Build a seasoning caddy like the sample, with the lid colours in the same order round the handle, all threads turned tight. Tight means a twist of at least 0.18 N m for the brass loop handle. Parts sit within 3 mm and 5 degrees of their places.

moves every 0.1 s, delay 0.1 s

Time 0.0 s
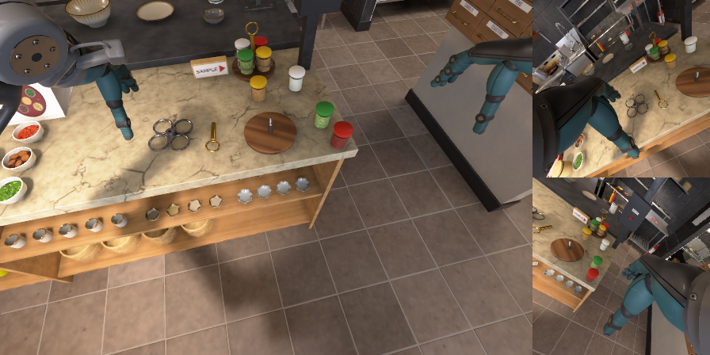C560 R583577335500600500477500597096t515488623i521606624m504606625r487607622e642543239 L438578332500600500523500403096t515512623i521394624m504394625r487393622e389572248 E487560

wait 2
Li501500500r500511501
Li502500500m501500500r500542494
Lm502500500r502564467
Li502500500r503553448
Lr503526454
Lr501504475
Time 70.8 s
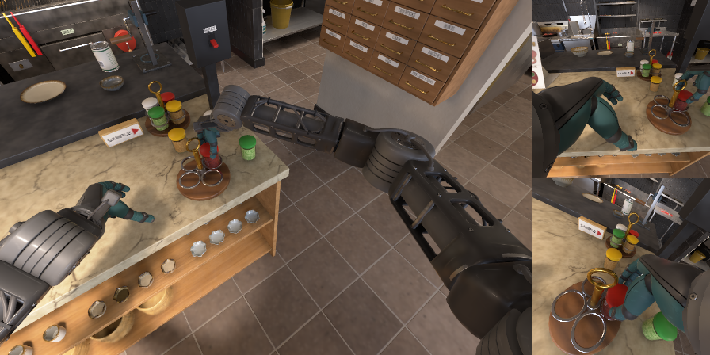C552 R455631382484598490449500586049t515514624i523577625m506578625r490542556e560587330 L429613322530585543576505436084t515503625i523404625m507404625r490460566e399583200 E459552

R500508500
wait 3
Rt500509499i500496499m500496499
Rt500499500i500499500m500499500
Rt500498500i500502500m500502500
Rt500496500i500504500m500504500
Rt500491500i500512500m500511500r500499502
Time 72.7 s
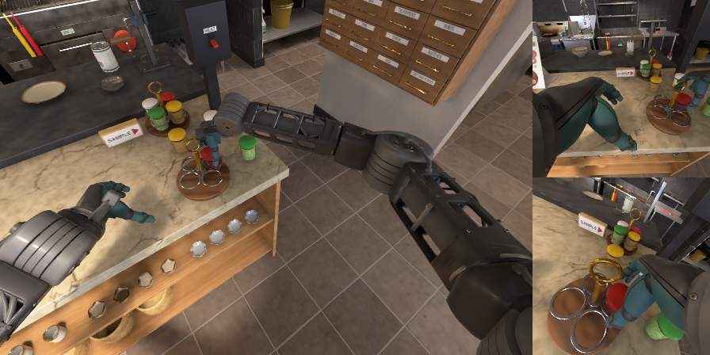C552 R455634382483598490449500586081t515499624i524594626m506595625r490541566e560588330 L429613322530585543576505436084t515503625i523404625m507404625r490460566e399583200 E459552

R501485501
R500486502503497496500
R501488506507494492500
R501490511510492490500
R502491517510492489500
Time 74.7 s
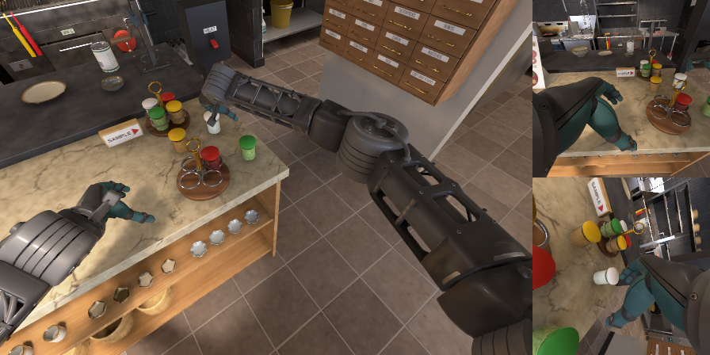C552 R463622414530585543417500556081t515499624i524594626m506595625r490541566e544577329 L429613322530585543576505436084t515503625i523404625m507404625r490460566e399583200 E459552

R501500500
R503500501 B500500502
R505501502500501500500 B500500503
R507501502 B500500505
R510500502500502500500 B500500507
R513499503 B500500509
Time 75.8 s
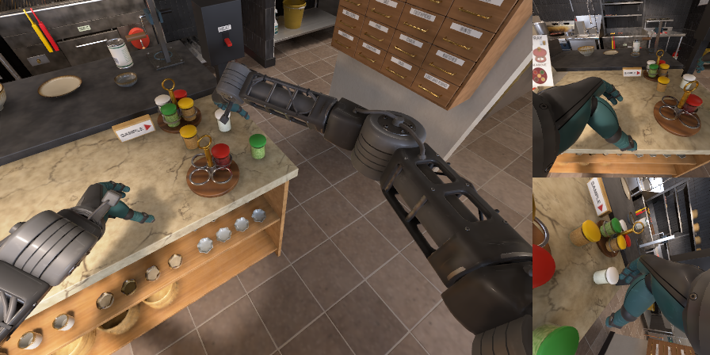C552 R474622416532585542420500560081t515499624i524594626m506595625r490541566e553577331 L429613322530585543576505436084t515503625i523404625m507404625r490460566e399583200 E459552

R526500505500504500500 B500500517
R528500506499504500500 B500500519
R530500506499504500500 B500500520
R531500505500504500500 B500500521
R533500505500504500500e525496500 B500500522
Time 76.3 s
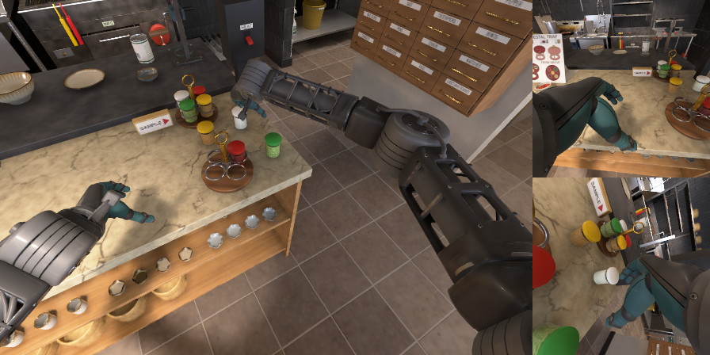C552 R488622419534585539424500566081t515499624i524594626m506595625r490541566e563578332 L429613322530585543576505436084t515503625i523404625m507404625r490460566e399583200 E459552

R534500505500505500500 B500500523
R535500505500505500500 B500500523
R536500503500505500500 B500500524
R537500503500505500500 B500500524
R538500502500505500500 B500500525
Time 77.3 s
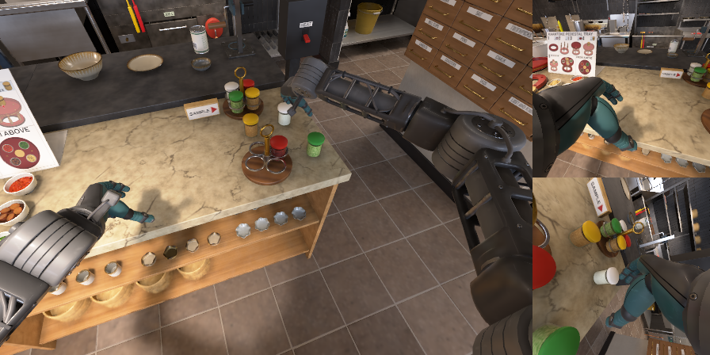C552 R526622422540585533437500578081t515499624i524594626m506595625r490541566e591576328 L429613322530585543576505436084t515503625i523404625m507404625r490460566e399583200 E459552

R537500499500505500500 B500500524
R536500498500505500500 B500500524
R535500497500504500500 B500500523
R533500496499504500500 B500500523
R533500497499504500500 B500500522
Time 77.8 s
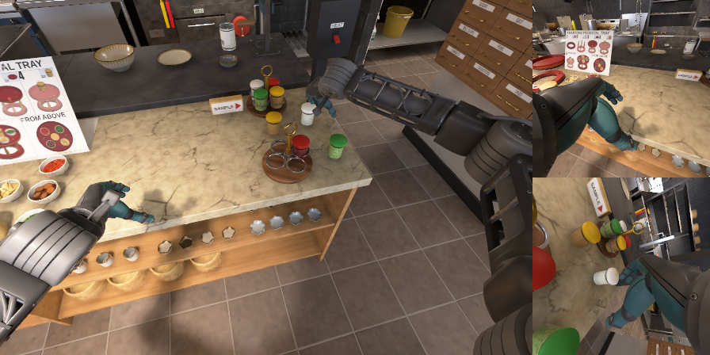C552 R546622422543585530444499583081t515499624i524594626m506595625r490541566e603575323 L429613322530585543576505436084t515503625i523404625m507404625r490460566e399583200 E459552

R531500497500504500500 B500500521
R529500496500504500500 B500500519
R527500495500504500500 B500500518
R526500495500504500500 B500500517
R524500496500503499500 B500500516
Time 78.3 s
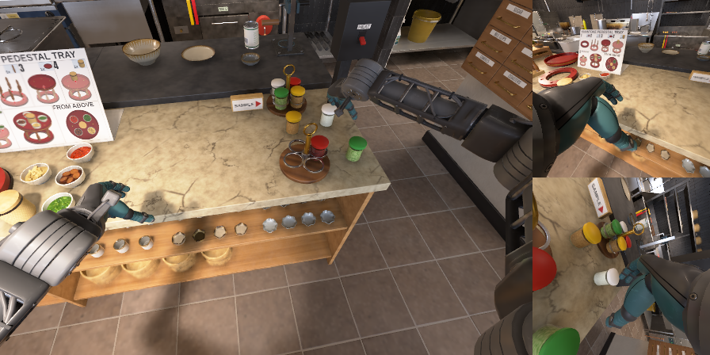C552 R562622420545585526450500587081t515499624i524594626m506595625r490541566e612574318 L429613322530585543576505436084t515503625i523404625m507404625r490460566e399583200 E459552

R521500496500503499500 B500500515
R519500496500503500500 B500500513
R517500496 B500500512
R515500497500502500500 B500500510
R512500497 B500500508
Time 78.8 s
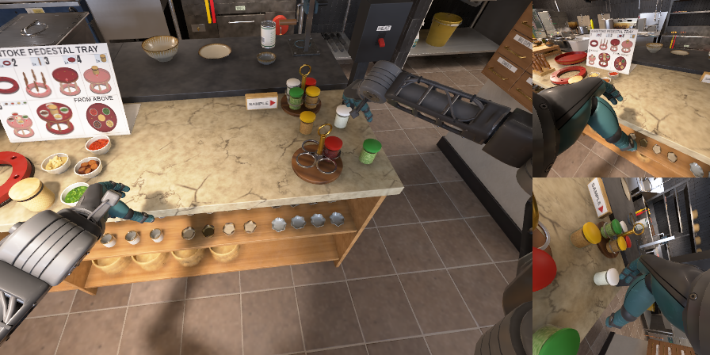C552 R573622417547585524455500589081t515499624i524594626m506595625r490541566e618572313 L429613322530585543576505436084t515503625i523404625m507404625r490460566e399583200 E459552

R509500498500502500500 B500500506
R507500499 B500500505
R504500499
hold
R501500500
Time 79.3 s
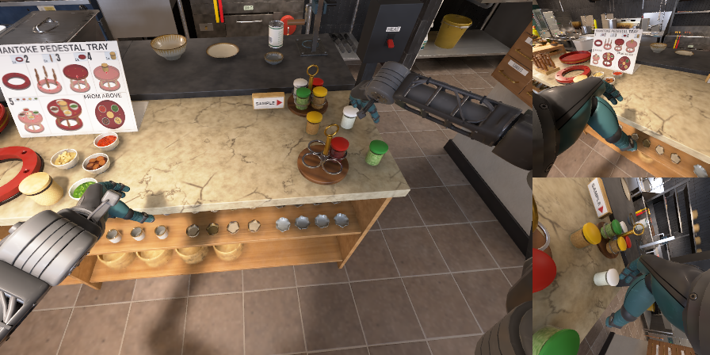C552 R578622416547585523457500590081t515499624i524594626m506595625r490541566e620572311 L429613322530585543576505436084t515503625i523404625m507404625r490460566e399583200 E459552

hold
hold
hold
R499501505t500502500m500499500
R498502512t500508501i500497500m500496500r500500499
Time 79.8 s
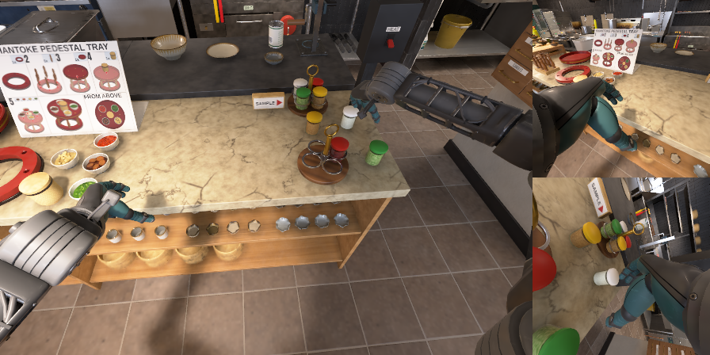C552 R578622417547585523457500590081t515499624i524594626m506595625r490541566e620572311 L429613322530585543576505436084t515503625i523404625m507404625r490460566e399583200 E459552

R496504523t500503500i500499500m500498500r500500501
R494507532t500509500i500496500m500495500r500500499
R493511539t500501500i500499500m500498500r500500501
R492514541t500508500i500495500m500495500r500500498
R494518533t500496500i500499500m500501500r500500501
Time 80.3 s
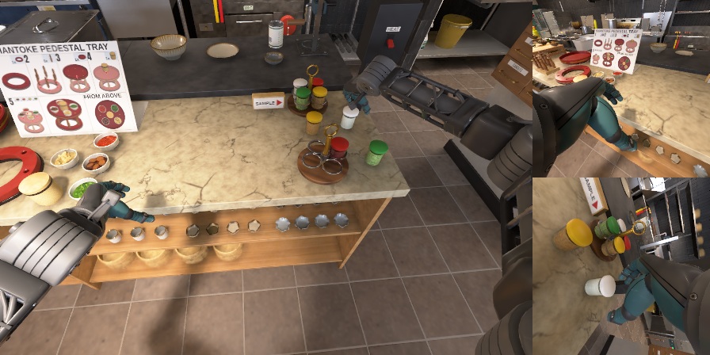C552 R575626432547585522457500590069t515506625i524591626m506590625r490541565e610575319 L429613322530585543576505436084t515503625i523404625m507404625r490460566e399583200 E459552

R496520521
R499522509i500502500
R500521503i500501500
R500517500
R500511500
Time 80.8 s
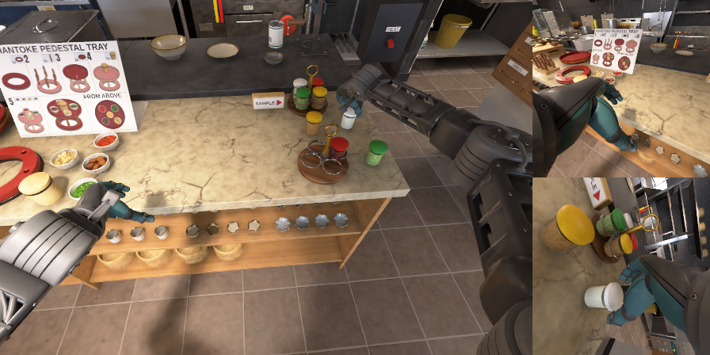C552 R574636439547585522457500590073t515503625i524591626m506591625r490541566e598580325 L429613322530585543576505436084t515503625i523404625m507404625r490460566e399583200 E459552

R500505500
hold
R500500500
hold
Rt500504500i500496500m500495500
hold
Ri500496500m500495500
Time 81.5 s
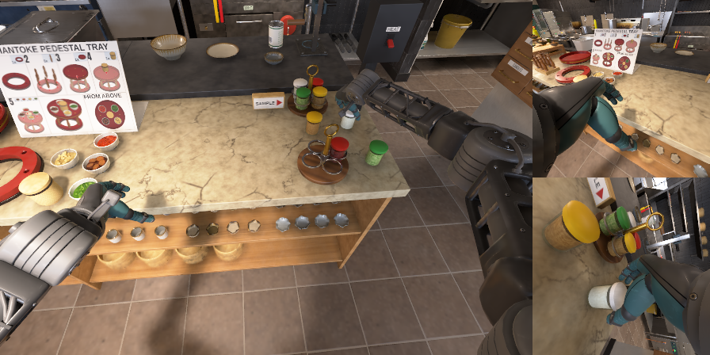C552 R574638439547585523457500590072t515503625i524590626m506590625r490541566e597581325 L429613322530585543576505436084t515503625i523404625m507404625r490460566e399583200 E459552

Rt500504500i500496500m500495500
Ri500496500m500495500
Rt500504500i500496500m500495500
Rt500504500i500496500m501495500
Rt500504500i500495500m501495500
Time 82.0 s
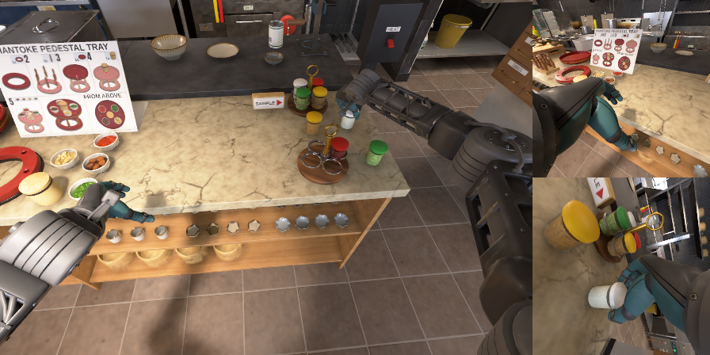C552 R574638439547585523457500590058t515509625i524583626m506582625r490541566e597581325 L429613322530585543576505436084t515503625i523404625m507404625r490460566e399583200 E459552

Rt500504500i500495500m500495500
Rt500499500i500495500m499500500
Ri500495500
Rt500501500i500499500m500499500
Rt500509499i500497499m500495499r500500499
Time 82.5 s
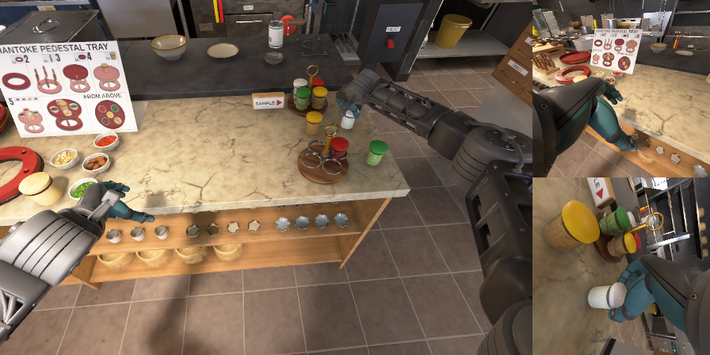C552 R574638439547585523457500590053t515510625i524577626m506579625r490541566e597581325 L429613322530585543576505436084t515503625i523404625m507404625r490460566e399583200 E459552

Rt501517498i499495499m500492498r500500497
R500499500t501519498i499492499m500491498
R500495500r500500497
R499491499500501500500t500518498i499490499m500490498r500500497
R496487495500505500500
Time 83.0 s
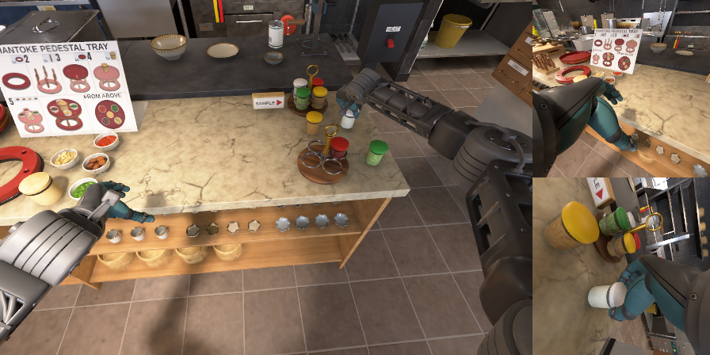C552 R574637439547585522457500590049t516513625i524577625m506577625r490541563e598581325 L429613322530585543576505436084t515503625i523404625m507404625r490460566e399583200 E459552

R490484489500510500500r500500497
R481483479500514500500
R474482471500516500500t500519497r500501497
R468483468500517500500e495493503
R464484468499518500500
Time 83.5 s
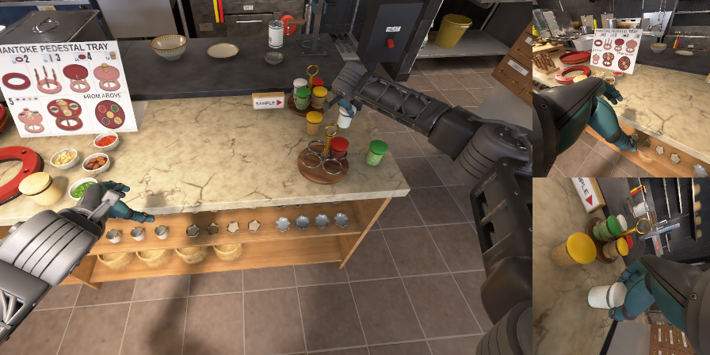C552 R565629429551585512478499597049t516513625i524576626m506577625r490541559e599579325 L429613322530585543576505436084t515503625i523404625m507404625r490460566e399583200 E459552

R461485468499519500500r500501498
R461487469499519500500
R463490469499519500500
R466492469499518499500
R473497471500517499500
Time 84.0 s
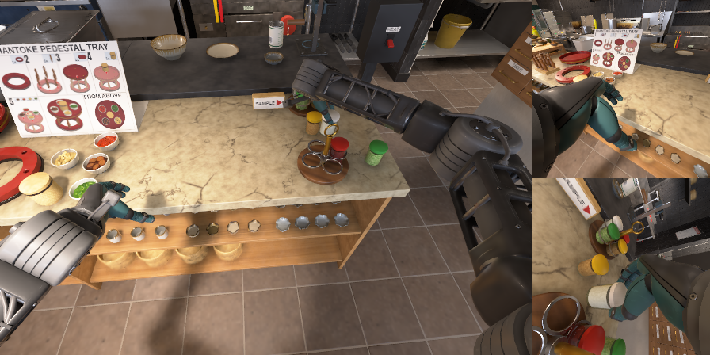C552 R547623411551586494512500599049t516513625i524576626m506577625r490542556e589578328 L429613322530585543576505436084t515503625i523404625m507404625r490460566e399583200 E459552

R480503474500516500500
R490507482499513500500e488501502
R497507490499508500500
R500503496
R500501499499501500500
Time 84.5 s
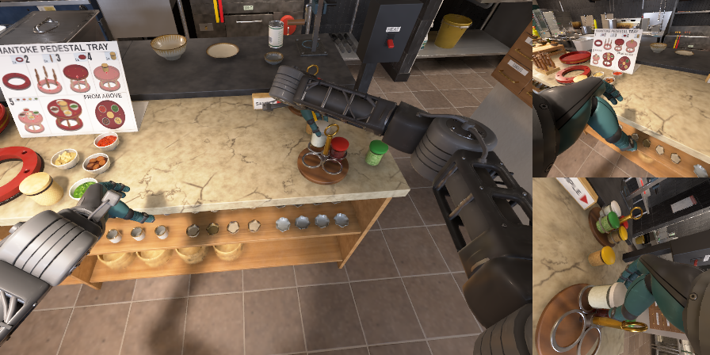C552 R540624401549585483533500594049t516513625i524576626m506577625r490542556e581579330 L429613322530585543576505436084t515503625i523404625m507404625r490460566e399583200 E459552

hold
hold
R500503500500500499500
R501508499499500498500
R500515499499500498500
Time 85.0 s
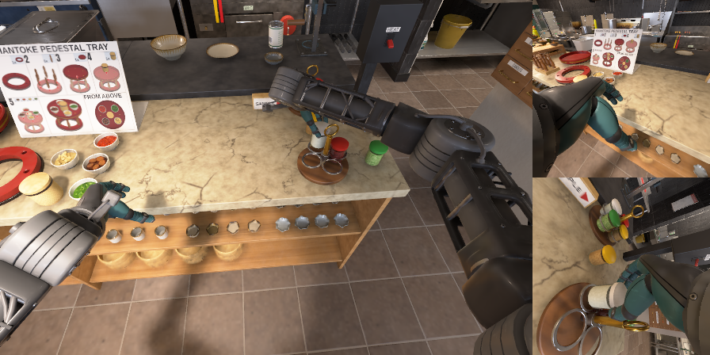C552 R540626401550585482534500594049t516513625i524576626m506577625r490542556e581579330 L429613322530585543576505436084t515503625i523404625m507404625r490460566e399583200 E459552

R500519500
R501519500
R501516500
R500511501
R499507501
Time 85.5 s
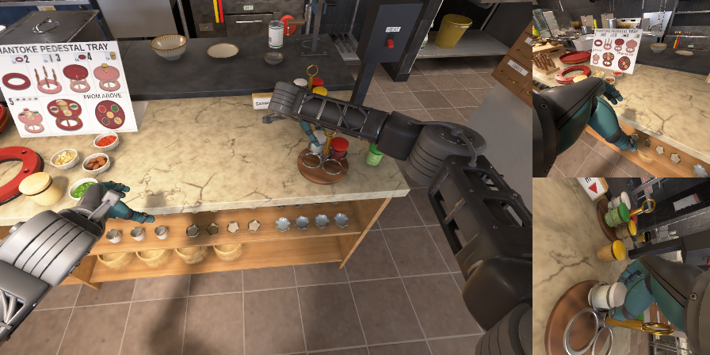C552 R540635400551584481534501594049t516513625i524576626m506577625r490542556e579583330 L429613322530585543576505436084t515503625i523404625m507404625r490460566e399583200 E459552

hold
R500502500
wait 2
Rt501510499i500496499m500495499
Rt501500500i500501500m500499500
Rt500498500i500502500m500502500
Rt500496500i500504500m500505500
Rt500491500i500513500m500512500r500499502
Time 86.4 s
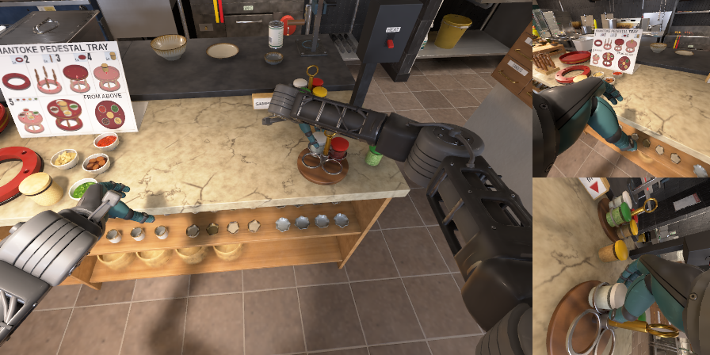C552 R540635401551584482534500594052t514510624i524576626m505577625r490542556e579583330 L429613322530585543576505436084t515503625i523404625m507404625r490460566e399583200 E459552

Rt501486500i500517500m501517500r500499505
R500500500t501491500m501513500r500499505
Rr500499506
Rt500501500m500501500r500499505
hold
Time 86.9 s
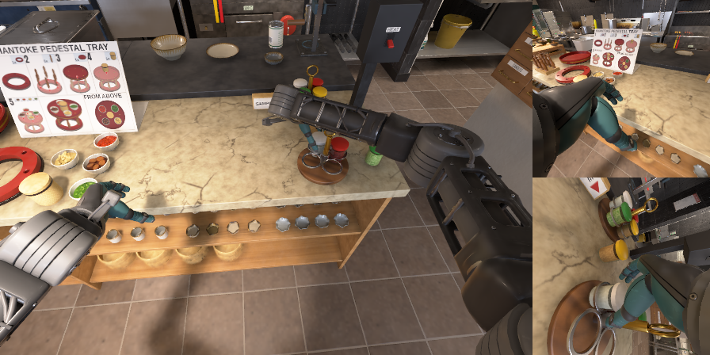C552 R540636400551584481534500594081t515498624i524594626m506595625r490541563e579583330 L429613322530585543576505436084t515503625i523404625m507404625r490460566e399583200 E459552

Rr500500502
Rr500500501
R499497500
R498492501
R497488502500499500500
R497486502500498500500
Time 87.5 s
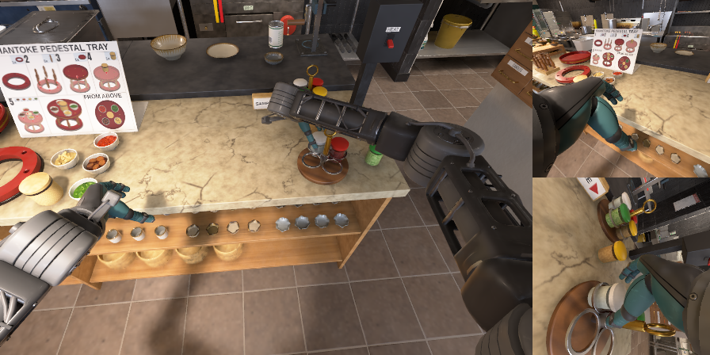C552 R539634401551584482533500594080t515499624i524594626m506594625r490540566e579583330 L429613322530585543576505436084t515503625i523404625m507404625r490460566e399583200 E459552

R497486506500494500500
R498487515500489500500
R499489525500485501500
R501492534500483501500
R503496539501482501500
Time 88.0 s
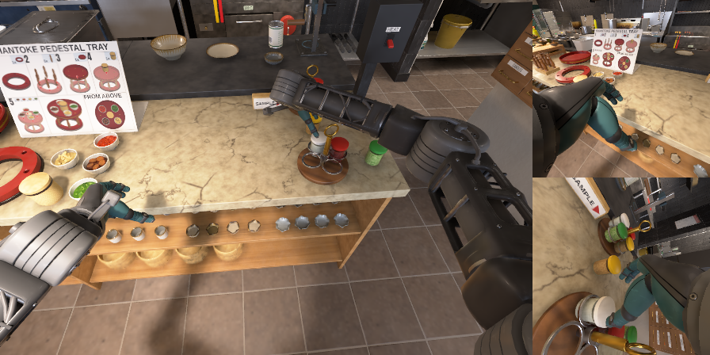C552 R538627409553584490516501599080t515499624i524594626m506594625r490540566e579580330 L429613322530585543576505436084t515503625i523404625m507404625r490460566e399583200 E459552

R503500541501481501500e497495501
R503503538501481501500
R502504533501481501500
R501505523501483501500
R501505512501487501500
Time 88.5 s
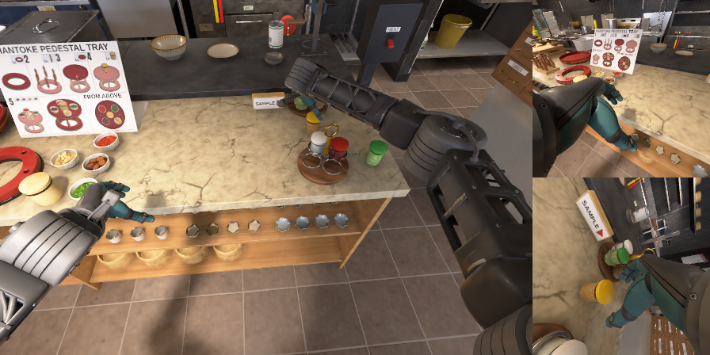C552 R539627429552585509483500598080t515499624i524594626m506594625r490540566e578579331 L429613322530585543576505436084t515503625i523404625m507404625r490460566e399583200 E459552

R501504504500493500500
R500502501500497500500
hold
hold
hold
R500505500t500502500m500499500
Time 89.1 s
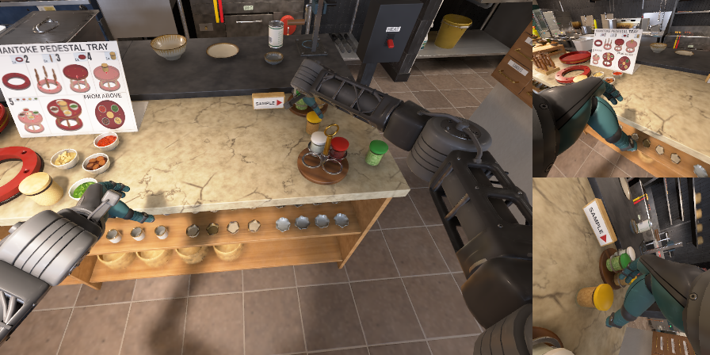C552 R539629431551585514473500596080t515499624i524594626m506594625r490540566e579580330 L429613322530585543576505436084t515503625i523404625m507404625r490460566e399583200 E459552

R499511500t500508501i500497501m500496500r500500499
R499517499t500502500i500499500m500499500r500500501
R499520499t500508501i500495501m500496500r500500499
R500518500t500499499i500498499m500498500r500500501
R500512500t500503500i500501500m500497500r500500499
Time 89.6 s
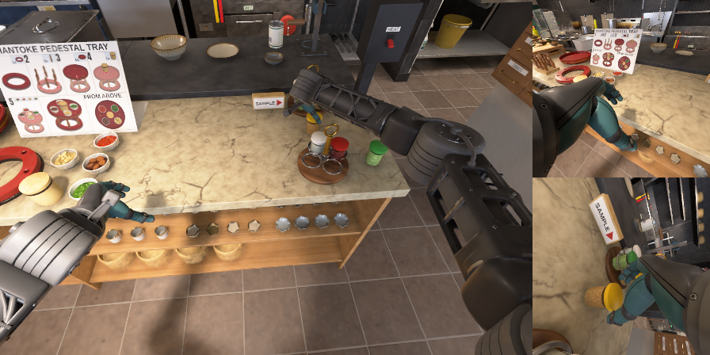C552 R539636431551585514473500596071t515505625i524591626m506591625r490540566e579582330 L429613322530585543576505436084t515503625i523404625m507404625r490460566e399583200 E459552

R500506500t500509500i500498500m500494500r500500498
Rt500498500i500500499m500501500r500500501
Ri500499500m500502500r500500501
hold
Rt500502499i500495500m500495500
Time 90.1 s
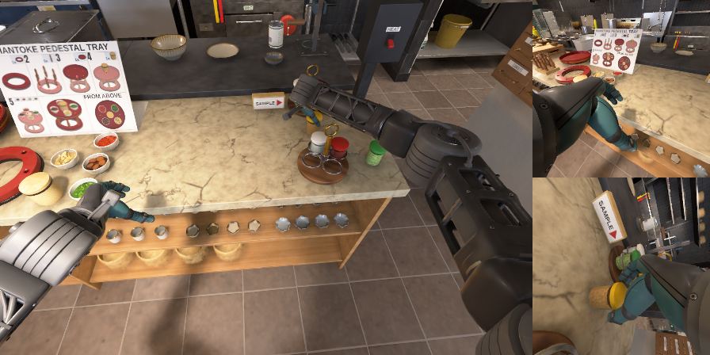C552 R539638431551585514473500596070t515505625i524590625m506590625r490540566e578583330 L429613322530585543576505436084t515503625i523404625m507404625r490460566e399583200 E459552

Rt500503500i500496500m500495500
Rt500504500m500495500
Rt500505500i500496500m500495500
Rt500504500m500495500
Rt500504500i500496500m500495500
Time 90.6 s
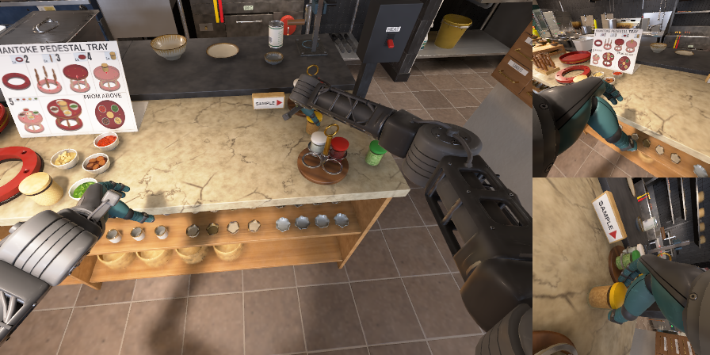C552 R539638431551585514473500596060t515509625i524585626m506583626r490540566e578583330 L429613322530585543576505436084t515503625i523404625m507404625r490460566e399583200 E459552

Rt500504500i500495500m500495500
Rt500504500i500495500m500495500
Rt500499500i500495500m500498500
Ri500495500m500500499
Rt500502500i500499500m500498499
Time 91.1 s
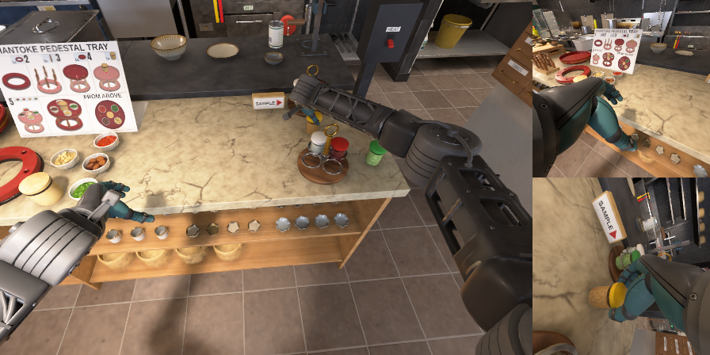C552 R539638431551585514473500596053t515511625i524578626m506579626r490540566e578583330 L429613322530585543576505436084t515503625i523404625m507404625r490460566e399583200 E459552

Rt500511499i500497499m500495499r500500498
Rt501518498i499495499m500492499r500500497
Rt501519497i499493499m500491498
R500499500t501519498i499491499m500490498r500500497
R500494500m500489498r500500497
R501488498500499500500i499490499
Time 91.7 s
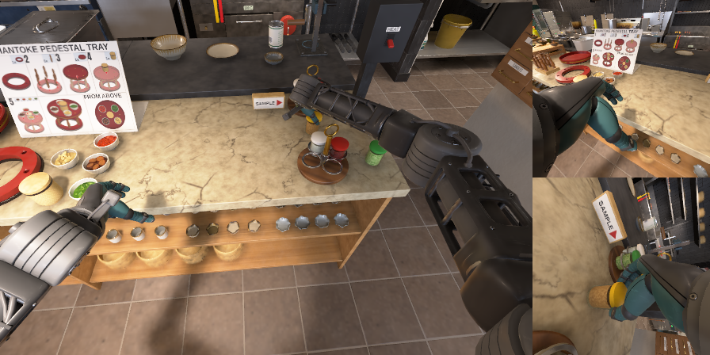C552 R539638431551585514473500596050t515513624i524578625m506578625r490540563e578583330 L429613322530585543576505436084t515503625i523404625m507404625r490460566e399583200 E459552

R506479492500496500500i499491499r500500497
R512473485500493500500
R521468476500490500500
R526466470500487500500t500519497r500501498
R530466466500485500500
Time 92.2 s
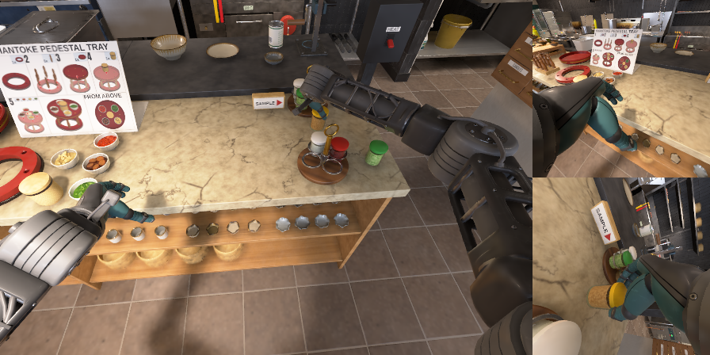C552 R543629426549585518466500594049t516513625i524577625m506577626r490540559e592579327 L429613322530585543576505436084t515503625i523404625m507404625r490460566e399583200 E459552

R530469464499484500500
R528472461499483500500r500501498
R525475457500483500500
R520480453500482500500
R514485450499481500500e539490457
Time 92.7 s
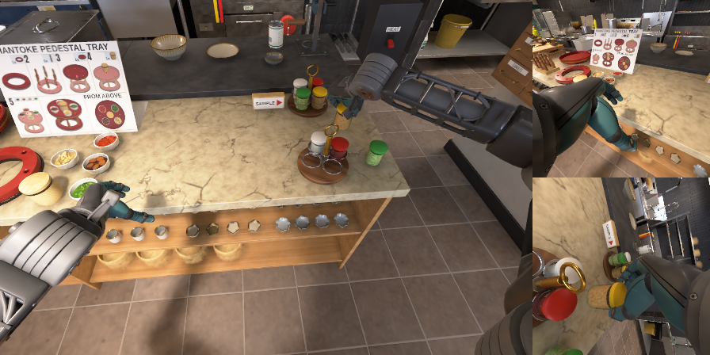C552 R558611406541585533439499579049t516513625i524577625m506577626r490542556e621571310 L429613322530585543576505436084t515503625i523404625m507404625r490460566e399583200 E459552

R503494448499481500500
R493504449499481500500
R482517455499482500500
R476526465499483501500
R476532480499484501500
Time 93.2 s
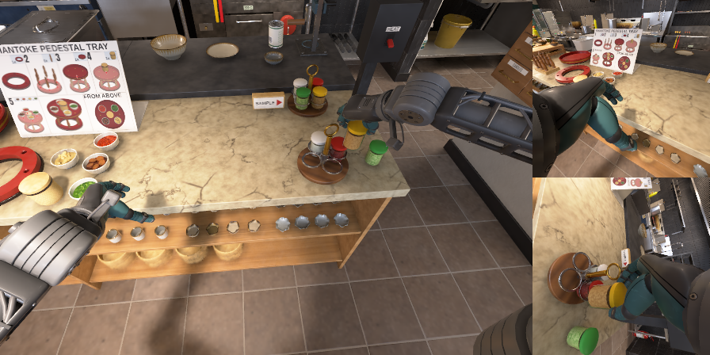C552 R558611380529585545416500554049t516513625i524577625m506577626r490542556e636566291 L429613322530585543576505436084t515503625i523404625m507404625r490460566e399583200 E459552

R480532494499486500500
R487524502500490500500
R493514505500494500500
R498507504500497500500
hold
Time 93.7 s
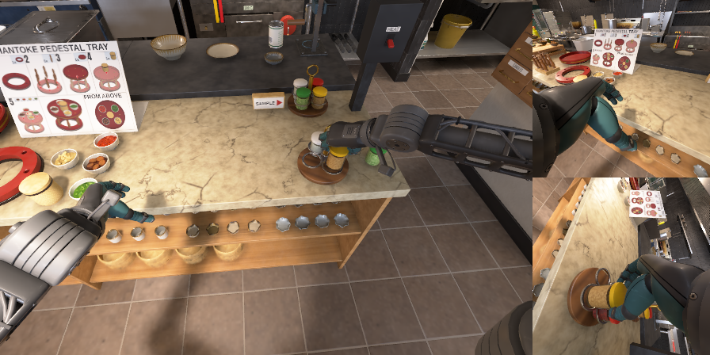C552 R549624376518585549406500535049t516513625i524577625m506577626r490542556e635566293 L429613322530585543576505436084t515503625i523404625m507404625r490460566e399583200 E459552

hold
hold
R499502501501500499500
R498506502
R498513502501500499500
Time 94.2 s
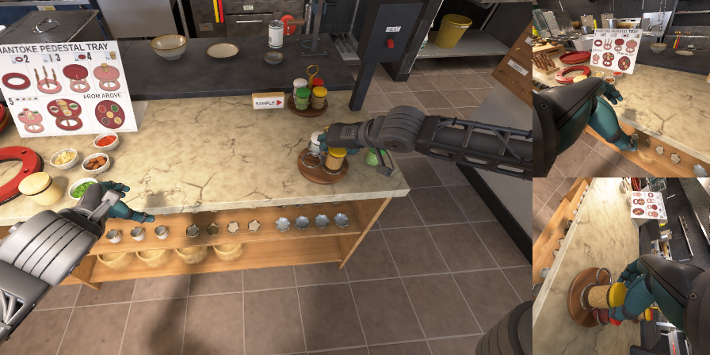C552 R549626377518585550406501534049t516513625i524577625m506577626r490542556e635566294 L429613322530585543576505436084t515503625i523404625m507404625r490460566e399583200 E459552

R499518501
R500519500
R500515500
R500511500
R500507500
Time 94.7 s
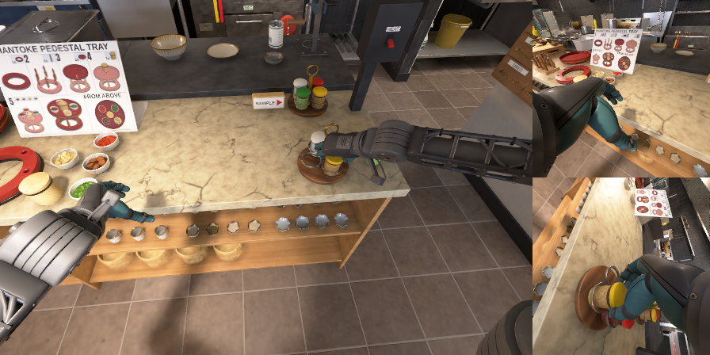C552 R548634377519584550406501534049t515513625i524577625m506577626r490542556e633567296 L429613322530585543576505436084t515503625i523404625m507404625r490460566e399583200 E459552

R500504500
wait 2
Rt500510499i500496500m500495499
Rt501500500i500501500m500500501
Rt500498500i500502500m500502500
Rt500496500i500505500m500504500
Rt500491500i500511500m500512499r500499502
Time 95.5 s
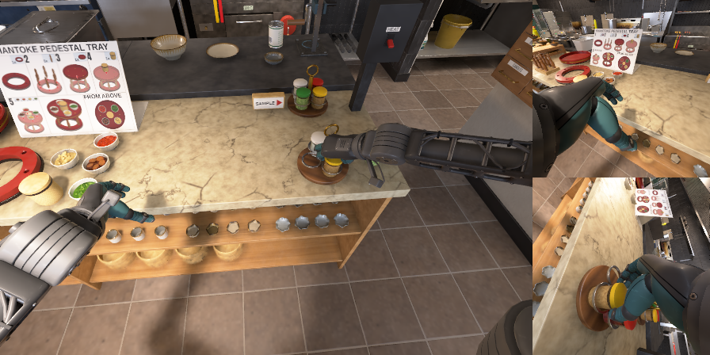C552 R548635377519584551406501534052t515511624i524578626m506578626r490542556e633567296 L429613322530585543576505436084t515503625i523404625m507404625r490460566e399583200 E459552

Rt500486500i500516500m500517499r500499505
Rt500491500i500512500m500513500r500498508
Rm500506500r500500507
Rr500500505
Rr500500503
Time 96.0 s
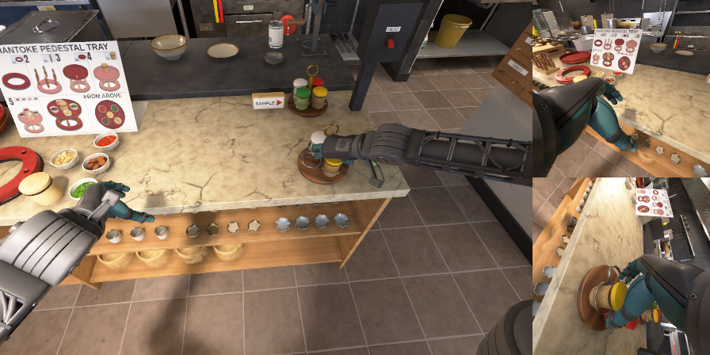C552 R548636377519584550406501534081t515499625i524594626m506595626r490540563e633567296 L429613322530585543576505436084t515503625i523404625m507404625r490460566e399583200 E459552

hold
hold
R500497500
R499491498
R500485496
R501480494e505501492
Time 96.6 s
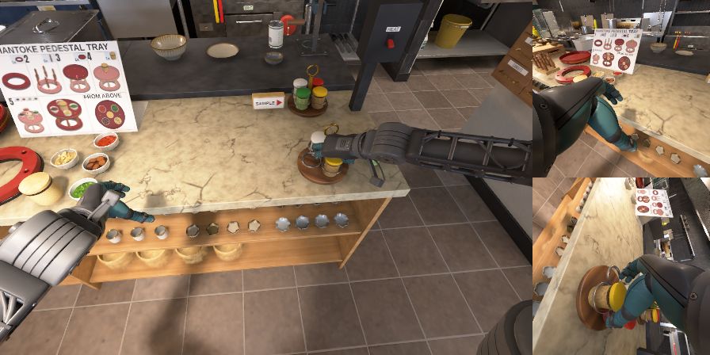C552 R548634377519584550406501534080t515499624i524594626m506595625r490540566e633567296 L429613322530585543576505436084t515503625i523404625m507404625r490460566e399583200 E459552

R510479493500501500500
R524481492500504500500
R538487499500508500500
R546495511499511501500
R548501523499512501500
